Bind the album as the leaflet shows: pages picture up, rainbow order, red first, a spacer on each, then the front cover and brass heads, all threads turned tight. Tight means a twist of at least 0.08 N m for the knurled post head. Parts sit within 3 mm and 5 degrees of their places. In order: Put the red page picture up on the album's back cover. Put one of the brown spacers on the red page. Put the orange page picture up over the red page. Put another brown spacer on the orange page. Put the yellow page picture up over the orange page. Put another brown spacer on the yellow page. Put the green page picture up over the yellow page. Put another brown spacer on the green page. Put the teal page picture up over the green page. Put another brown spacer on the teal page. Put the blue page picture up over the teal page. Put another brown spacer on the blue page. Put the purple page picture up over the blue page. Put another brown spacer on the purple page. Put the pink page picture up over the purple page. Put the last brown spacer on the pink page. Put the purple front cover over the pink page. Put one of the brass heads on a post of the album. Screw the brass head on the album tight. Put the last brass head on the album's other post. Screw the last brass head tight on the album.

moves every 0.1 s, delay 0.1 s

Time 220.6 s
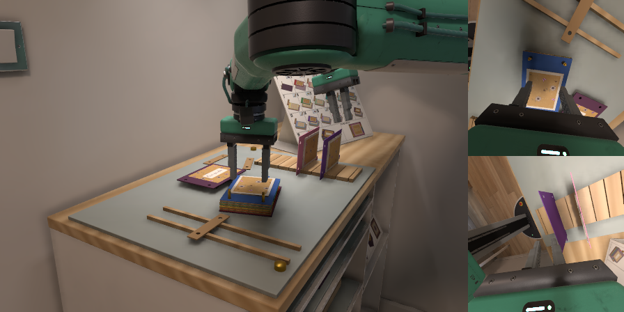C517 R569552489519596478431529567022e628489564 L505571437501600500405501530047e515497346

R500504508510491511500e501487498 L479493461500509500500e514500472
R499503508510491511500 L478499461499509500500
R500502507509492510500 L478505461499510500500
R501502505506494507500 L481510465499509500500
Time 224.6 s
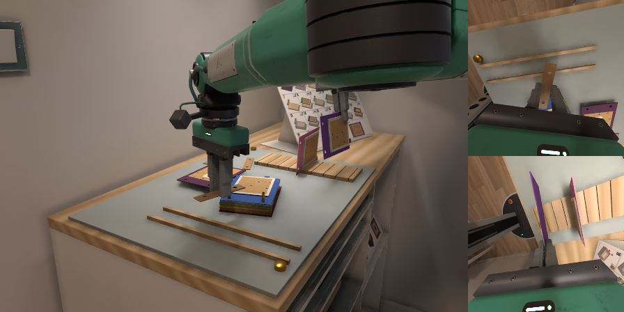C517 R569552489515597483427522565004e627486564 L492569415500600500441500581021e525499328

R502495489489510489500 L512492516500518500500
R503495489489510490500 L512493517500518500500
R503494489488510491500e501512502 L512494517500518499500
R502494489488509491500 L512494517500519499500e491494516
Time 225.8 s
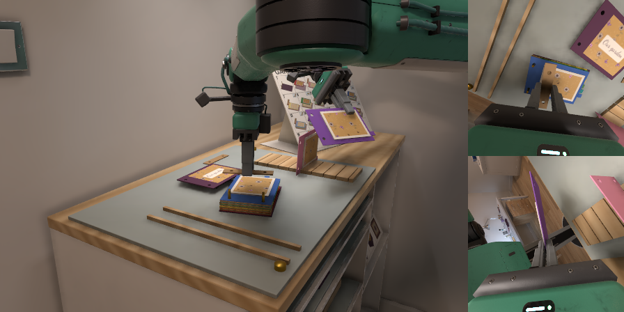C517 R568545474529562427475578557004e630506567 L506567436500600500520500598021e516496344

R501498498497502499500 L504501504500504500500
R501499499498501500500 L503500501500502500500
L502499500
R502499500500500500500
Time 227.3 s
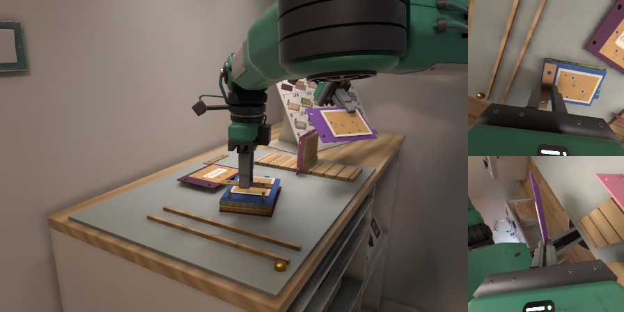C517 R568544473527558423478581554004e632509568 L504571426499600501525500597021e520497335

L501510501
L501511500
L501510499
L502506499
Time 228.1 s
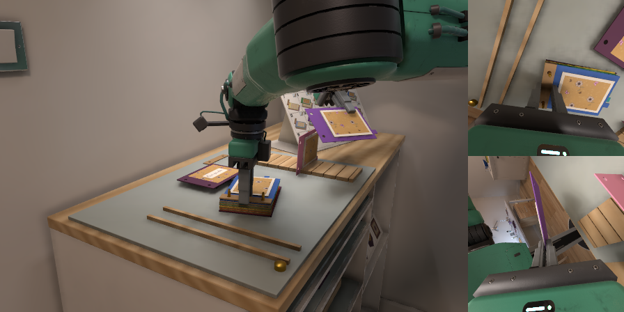C517 R568545473527558423478581554004e632509568 L504578426499600500525500597021e519499336

L501499500500500500506
hold
hold
L502495500
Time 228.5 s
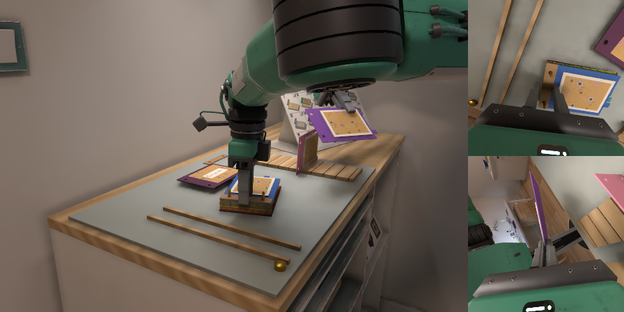C517 R568545473527558423478581554004e632509568 L504578426499600500525500597027e519499336

L502486501
L501481501
L501481500
L501486500
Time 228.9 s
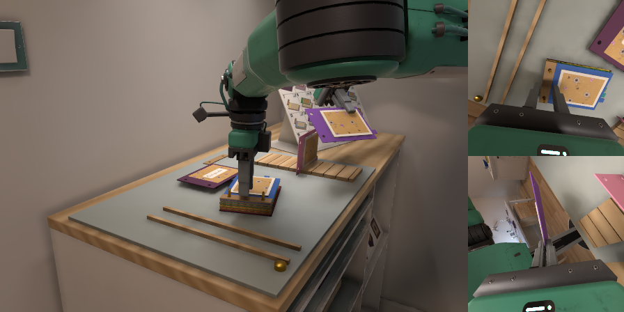C517 R568545473527558423478581554004e632509568 L504573426499600500525500597027e520498336

hold
hold
hold
hold
R501498498497502499500 L505490503500499500540
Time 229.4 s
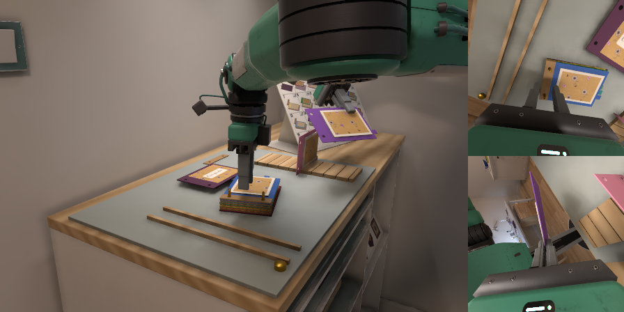C517 R568545473527558423478581554004e632509568 L504570426499600500525500597027e520498335

R501497496494504498500 L509479505500498500540
R500495494491506497500 L515466509500498500540e498487505
R500493492488508496500 L520456512500497500540
R499493490486509496500 L522452513500497500535
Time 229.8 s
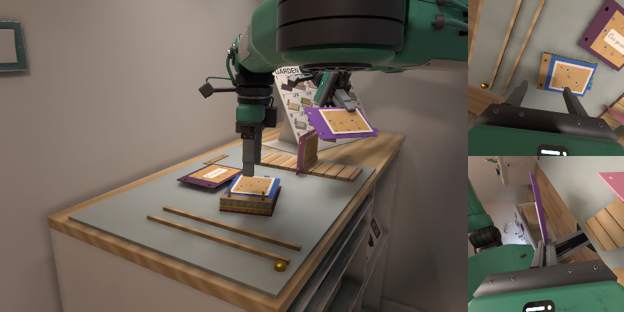C517 R568543471524549416484587546004e633513568 L508560428499600500523500597085e520495336

R499493490485510497500 L523453513500496499500
R499493490485510498500 L526455516500496499500
R499493491485510498500 L530457518500497500500e493480521
R499492492485509498500 L533462520500497500500e493478523
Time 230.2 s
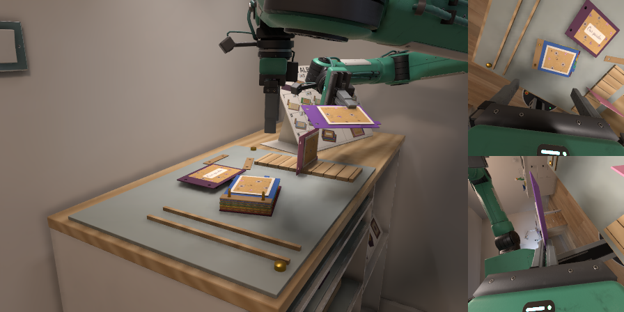C517 R567540466512528405494596528004e639523569 L519540434499600500517500599110e518489340

R499493492485509498500 L536465522500496499500e493476527
R498493492486509498500 L538468523500496499500e493477530
R498494493488508498500 L539472524500497499500e494477533
R499495495491506499500 L542483525500497499500e494479537
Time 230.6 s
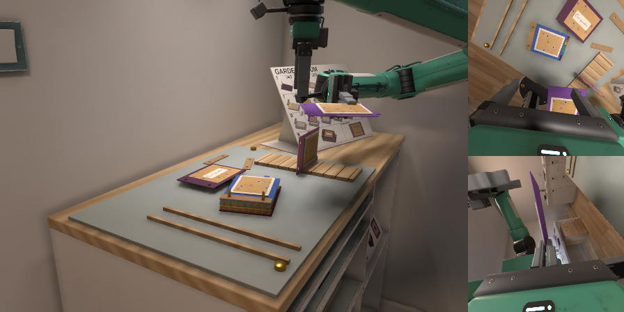C517 R565537463500507400499600507004e644534569 L534525444499600500511500599110e516478351

R501497497495503500500 L543497526500496499500e494483539
R501498499498501500500 L539512523500496500500e494490538
L532521519500497500500e494497534
L522518513501498499500
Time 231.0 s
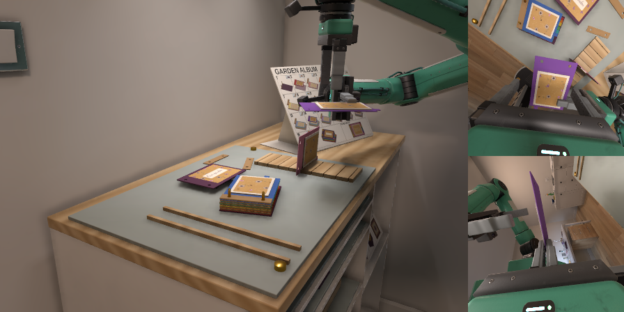C517 R565536462495500400500600500004e646540568 L552526454499600500506500600110e514470367

L513511507
L507505503
hold
L502500500500500500500
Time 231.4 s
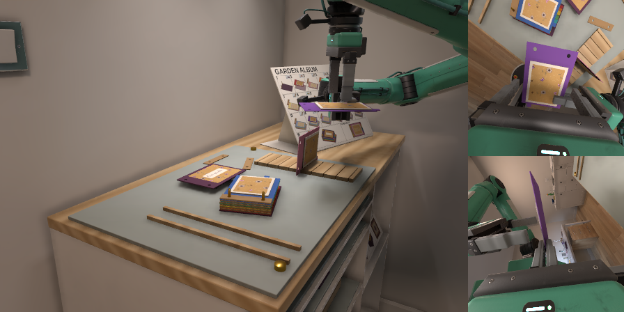C517 R565536462496500400500600500004e646540568 L557531457500600500504500600110e513470375

hold
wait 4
L500504499
L500508499501501500500
L501510499
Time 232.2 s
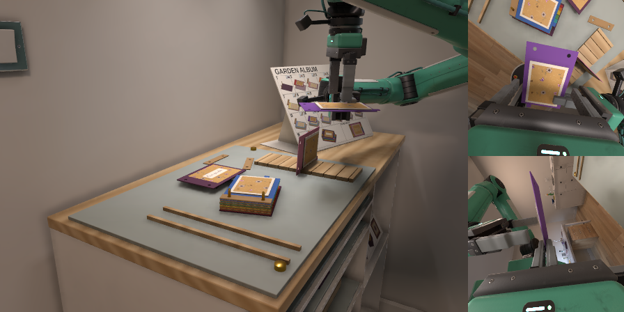C517 R565537462496500400500600500004e646540568 L556532457500600500504500600110e512471375

L501510499
L501509499
L501507500
hold
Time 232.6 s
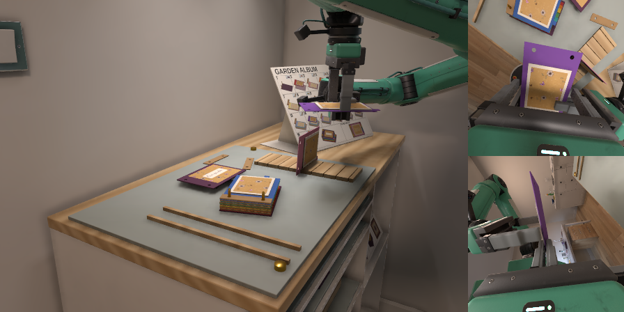C517 R565537462496500400500600500004e646540568 L556536456500600501505499600110e511474375

hold
hold
L501499500500500501489
hold
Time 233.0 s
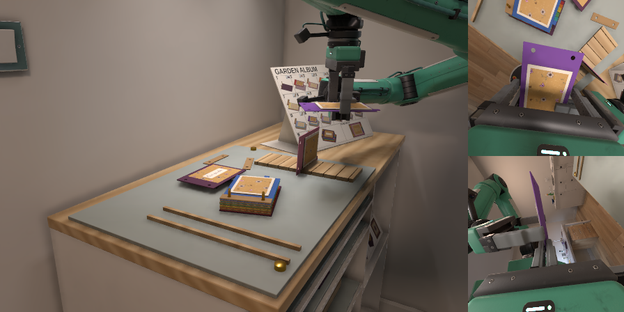C517 R565537462496500400500600500004e646540568 L556537457500600501505499600110e511474375

L501500499500500500500
hold
hold
L502499500500500500493
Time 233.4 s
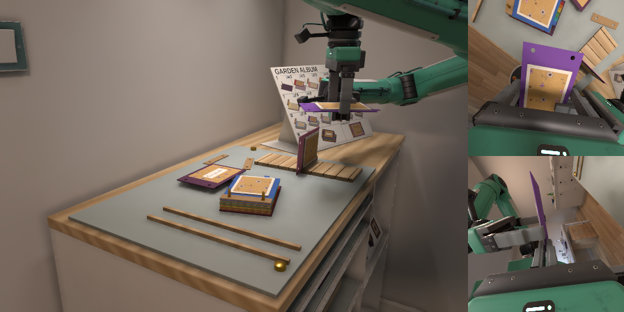C517 R565537462496500400500600500004e646539568 L556537456500600501505499600105e511474375

L502499500500500500504
hold
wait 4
R501499500500500500518
hold
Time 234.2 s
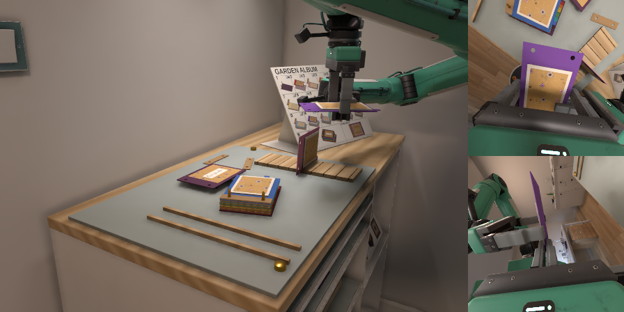C517 R565537462496500400500600500004e646539568 L556537457500600501505499600104e511474375

hold
hold
R502500501 L501499498
R502499509 L501499491
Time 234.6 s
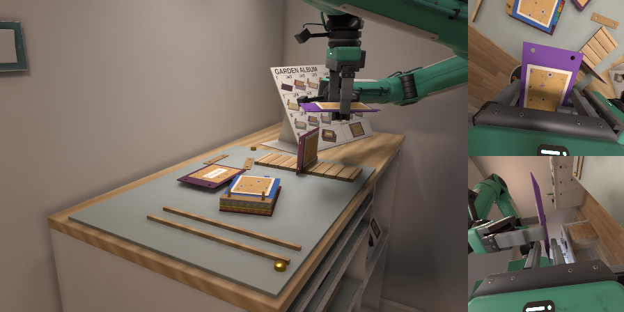C517 R565537462496500400500600500022e646539568 L556537456500600501505499600104e511474375

R502499519 L499500483500499500500e502501481
R502501525504498501500 L494504482500494500500
R502503525508495502500 L488508486500489500500
R500505520512492502500 L482512492499485500500
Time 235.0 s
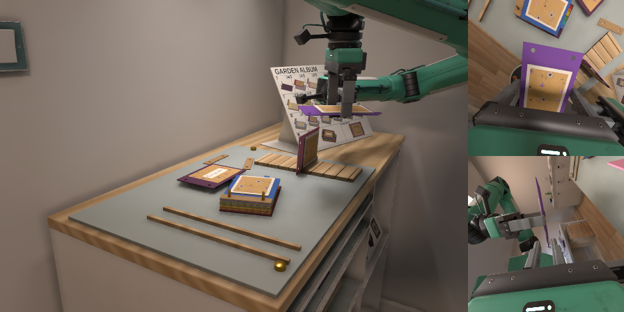C517 R565537471498504400499600504022e649538570 L554539450500600502499498600104e512475368

R499507512514490502500 L480513497499483500500
R499506508515490502500 L480513499500482501500
R500506508516490502500 L480513499500482501500
R500506509516490503500 L481513499500482500500
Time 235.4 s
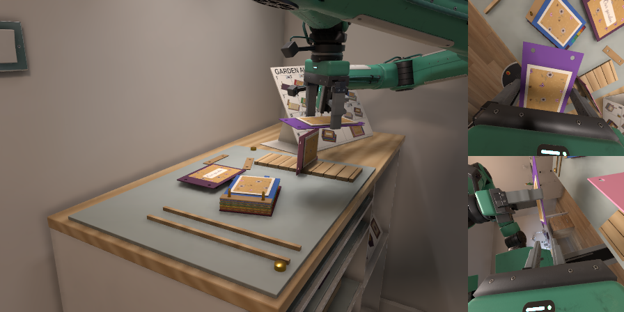C517 R565540477511525404495597525022e644528571 L545545449500600501473499596104e512479363

R500507509516490504500 L481513499500482500500e500505495
R499507510516490504500 L480514499500482501500
R499506510516490504500 L480513499500482501500
R499506510515490505500 L481513500500482500500
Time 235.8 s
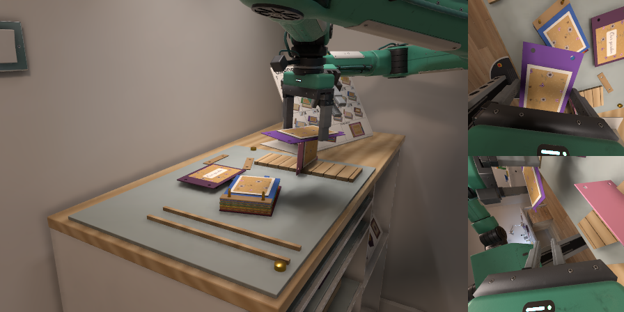C517 R564544481523548415485588546022e636517569 L536551449500600501448499585104e512482360

R499506510515490506500 L481513500500482500500
R498506511515490507500 L480513500500483500500
R498506511515490507500e486479492 L481513499500483500500
R498506511514490508500e488478493 L481513499500482501500
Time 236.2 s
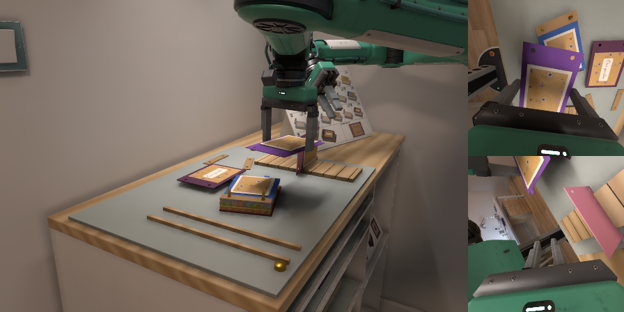C517 R563547486530568433469573561022e630508567 L527557449500600500427500568104e512486358

R498505511514489508500e490481493 L481513500500482501500e499504502
R497505511514490509500 L481513500500482500500
R497505511513490509500 L481512500500482500500
R497505511512490509500 L482513500500484500500
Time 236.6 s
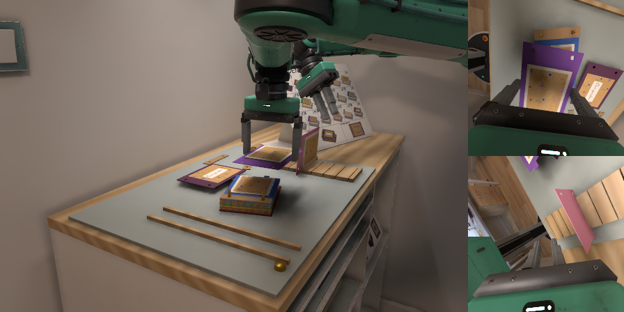C517 R561550490529584454451554568022e626500564 L518564449500600500411500545104e511488358

R497503510511492508500 L484511500500486501500
R499502507508494506500 L489507500500490501500
R500501504504496504500 L495503500500494500500
L498500500500497500500
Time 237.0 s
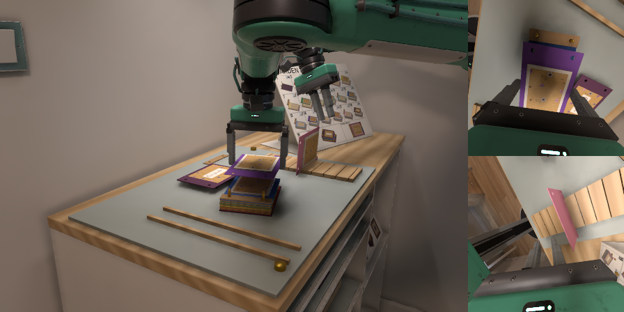C517 R559551494525592469439539568022e625495563 L511568449500600500404500528104e511491358

R501500501501500501500
L501499500
hold
hold
hold
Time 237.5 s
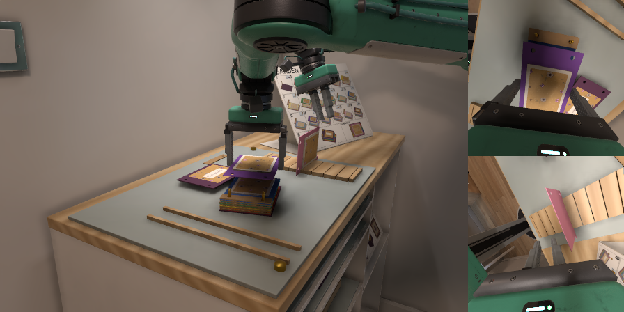C517 R559552494524593470438538569022e625494563 L510568449500600500404500526104e511491358

hold
L500500494500499500500
L499502488499499500500
L498505485499499500500
L498507486
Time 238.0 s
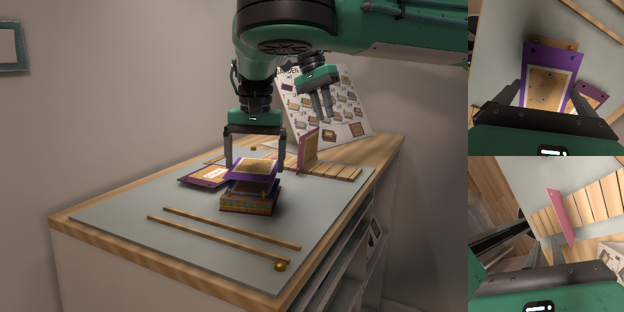C517 R559551494524593470438538569022e625494563 L510569446500600500403500526104e512492356

L499509492e501500496
L501509497e499501504
L501508500
L501509500
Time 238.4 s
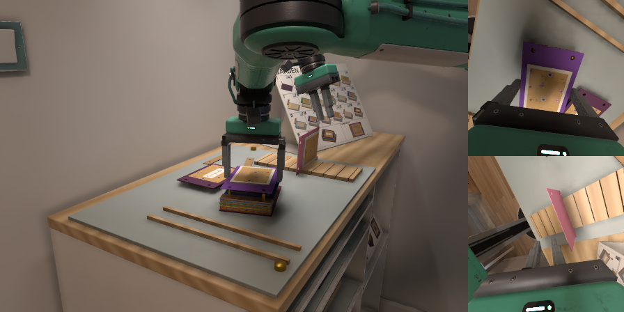C517 R559551494524593470438538569022e625494563 L509574443500600499403500525104e512492353

L501509500
L502508500
L502504500
hold
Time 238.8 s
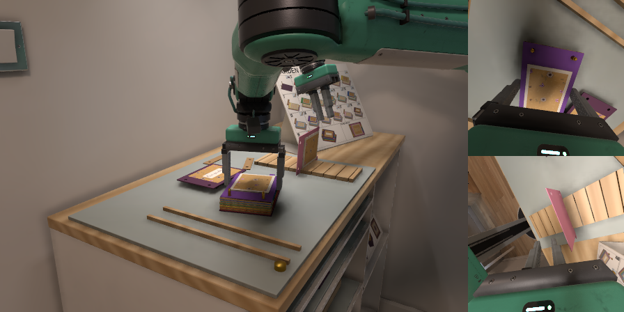C517 R559552494524593470438538569022e625494563 L509578443500600500403500525104e512494354

hold
L501499500500500500510
hold
hold
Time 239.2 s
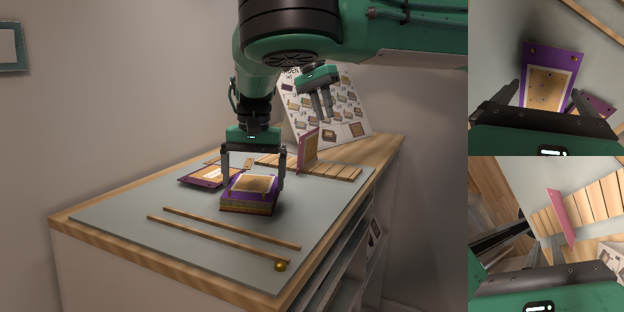C517 R559552494524593470438538569022e625494563 L509578443500600500403500525110e512495354

hold
L502496500
L502491500
L501487500
L501488500
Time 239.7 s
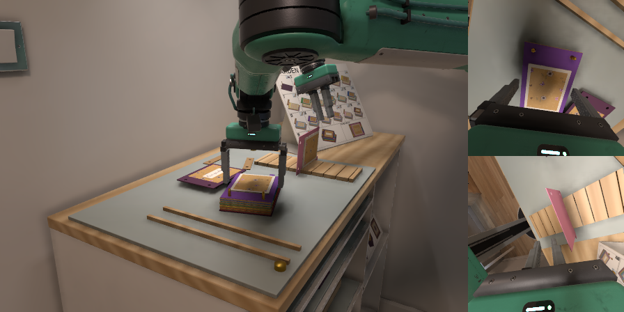C517 R559552494524593470438538569022e625494563 L509576443500600500403500525110e512494354

L501491500
hold
hold
hold
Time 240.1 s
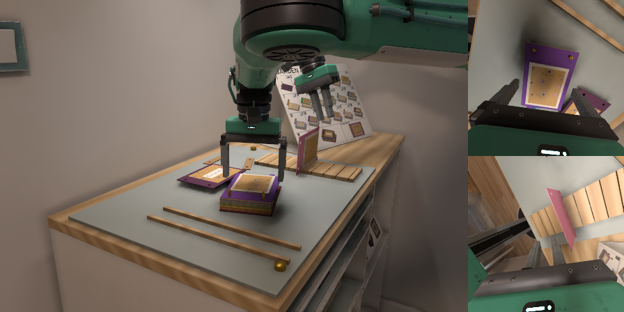C517 R559551494524593470438538569022e625494563 L509573443500600500403500525110e512493353

R501500502502498502500 L499499510500501500460
R499501504504496505500 L495500521500502501460
R497502507507493508500 L490501535499504501460e490495538
R496503510509492509500 L487501545500506500460
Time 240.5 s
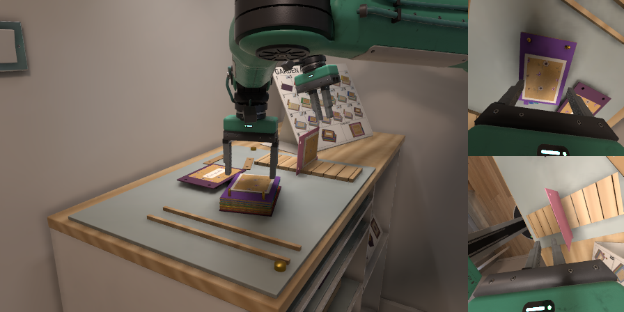C517 R558552495520595475433532567022e625493563 L507573449500600500404500527079e511493358

R496503511510491511500e502488500 L485500550500506500466
R496503510510490512500 L485500550500506500500
R496503509510491511500 L485500550501506501500
R496503509509492509500 L485501550501506501500
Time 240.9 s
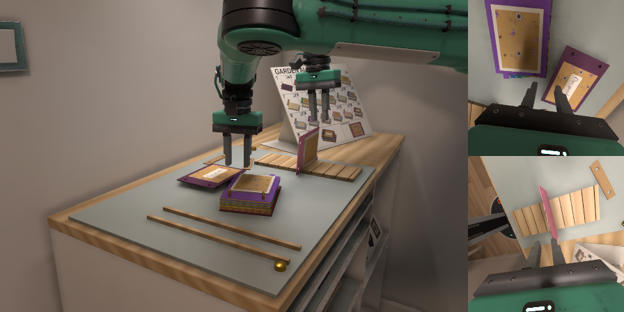C517 R556554500507599492421510560022e625489563 L500574471500600499407501536036e507492379

R497501506506494507500 L485501550500506500500
R499500504504497504500 L485501550500506500500e505509556
R501500502502499502500 L484501551501507501500e509508554
L485501549501507501500e512512555
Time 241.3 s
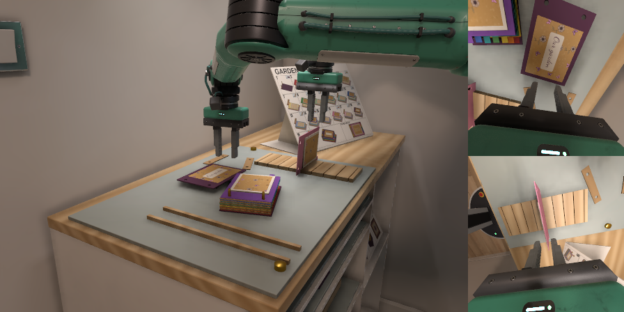C517 R554554502498600501416498554022e626486563 L493575493501600499410501545036e508496402

L486501546501506501500e515513554
L487500541501505501500
L491500528
L495499516500502501500
